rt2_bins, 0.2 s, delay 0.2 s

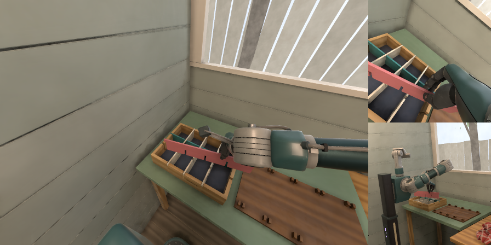R 424 54 180, -2 11 -99, 99 14 0, 1, tips 15 38 124, 24 53 126, 6 54 125, -10 43 55, -22 42 51. Base. Camera 125 41 575, 64 39 -67, 52 -86 0

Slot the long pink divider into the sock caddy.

0 126 136 117 129 129 122 255 128 128 128 128 128 128 128 128 128 128 128 128 128 128 128 128 128 128
